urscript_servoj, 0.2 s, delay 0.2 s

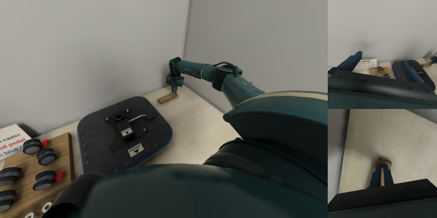R joints 73 46 -81 51 -102 77 -118, 579 -455 42, 6 -9 -99, -84 -55 0, 10. L joints 44 78 18 116 -88 87 11, 400 389 515, 88 -25 -41, -30 -95 -7, 110. Torso joints 340. Base. Head -34 46. Camera 96 -45 519, 57 -38 -72, -55 -83 0
servoj([1.2793, 0.8040, -1.4145, 0.8831, -1.7877, 1.3478, -2.0579]) # right
rq_move(233) # right
servoj([0.7717, 1.3682, 0.3171, 2.0258, -1.5350, 1.5111, 0.1864]) # left
rq_move(0) # left
set_torso([0.340])
set_base([0.000, 0.000, 0.0000])
set_head([-0.5865, 0.8085])

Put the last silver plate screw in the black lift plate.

servoj([1.3281, 0.8766, -1.4121, 1.1130, -1.7971, 1.4318, -1.9596]) # right
rq_move(255) # right
servoj([0.7711, 1.3670, 0.3191, 2.0259, -1.5354, 1.5126, 0.1861]) # left
set_head([-0.5838, 0.8087])
